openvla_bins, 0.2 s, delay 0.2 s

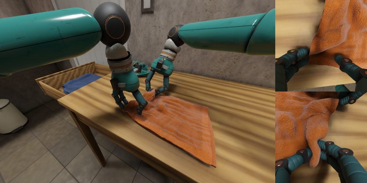R 59 -1 411, -38 87 30, -86 -46 24, 4, tips 0 -22 143, 12 -1 146, -12 -1 145. L -24 55 327, 11 78 62, 80 30 -52, 54, tips 0 36 145, 12 -35 146, -12 -35 146. Base. Head 0 34. Camera 1060, 0 -83 -57

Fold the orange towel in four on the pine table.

128 128 128 128 128 128 0 128 128 128 128 128 128 128 128 128 128 129 129 128 128 128 111 128 128 128 128 128 128 128 128 128 128 128 128 128 128
